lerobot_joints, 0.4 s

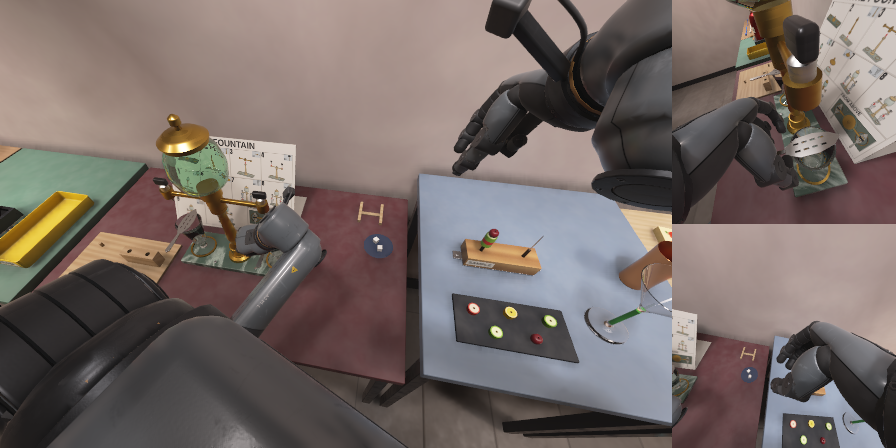R joints 85 55 -51 135 73 -87 99, 446 49 523, -4 31 -95, 100 9 -1, 24, tips 17 26 124, 25 67 125, 6 67 125, -13 41 67. L joints -20 10 -6 124 -30 -105 122, 357 411 159, 35 11 -93, 48 -87 8, 21, tips 18 -20 107, 26 -72 109, 6 -44 75, -13 -40 66. Torso joints 707. Camera 116 40 735, 53 33 -78, 53 -85 0
{"right_j1.pos": 84.8, "right_j2.pos": 54.9, "right_j3.pos": -50.8, "right_j4.pos": 134.7, "right_j5.pos": 72.8, "right_j6.pos": -87.4, "right_j7.pos": 98.8, "right_grip.pos": 25, "right_thumb_x.pos": 17.2, "right_thumb_y.pos": 26.4, "right_thumb_z.pos": 123.6, "right_index_x.pos": 25.3, "right_index_y.pos": 67.0, "right_index_z.pos": 124.5, "right_middle_x.pos": 5.6, "right_middle_y.pos": 67.5, "right_middle_z.pos": 124.9, "right_ring_x.pos": -13.1, "right_ring_y.pos": 40.5, "right_ring_z.pos": 67.0, "left_j1.pos": -19.8, "left_j2.pos": 10.4, "left_j3.pos": -5.8, "left_j4.pos": 124.2, "left_j5.pos": -29.8, "left_j6.pos": -104.9, "left_j7.pos": 122.3, "left_grip.pos": 22, "left_thumb_x.pos": 17.5, "left_thumb_y.pos": -20.1, "left_thumb_z.pos": 107.4, "left_index_x.pos": 26.3, "left_index_y.pos": -72.1, "left_index_z.pos": 108.6, "left_middle_x.pos": 5.6, "left_middle_y.pos": -43.9, "left_middle_z.pos": 74.6, "left_ring_x.pos": -13.1, "left_ring_y.pos": -40.1, "left_ring_z.pos": 66.1, "t1.pos": 706.5}

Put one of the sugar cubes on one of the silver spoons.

{"right_j1.pos": 84.7, "right_j2.pos": 54.9, "right_j3.pos": -50.8, "right_j4.pos": 134.6, "right_j5.pos": 72.8, "right_j6.pos": -87.3, "right_j7.pos": 98.6, "right_grip.pos": 25, "right_thumb_x.pos": 17.1, "right_thumb_y.pos": 25.9, "right_thumb_z.pos": 123.8, "right_index_x.pos": 25.5, "right_index_y.pos": 67.1, "right_index_z.pos": 124.5, "right_middle_x.pos": 5.6, "right_middle_y.pos": 67.7, "right_middle_z.pos": 125.0, "right_ring_x.pos": -13.3, "right_ring_y.pos": 40.5, "right_ring_z.pos": 66.2, "left_j1.pos": -28.7, "left_j2.pos": 12.7, "left_j3.pos": -10.3, "left_j4.pos": 134.6, "left_j5.pos": -30.5, "left_j6.pos": -108.9, "left_j7.pos": 123.9, "left_grip.pos": 22, "left_thumb_x.pos": 17.5, "left_thumb_y.pos": -20.5, "left_thumb_z.pos": 107.3, "left_index_x.pos": 26.4, "left_index_y.pos": -72.3, "left_index_z.pos": 108.6, "left_middle_x.pos": 5.6, "left_middle_y.pos": -44.2, "left_middle_z.pos": 75.1, "left_ring_x.pos": -13.4, "left_ring_y.pos": -40.0, "left_ring_z.pos": 66.7, "t1.pos": 706.0}
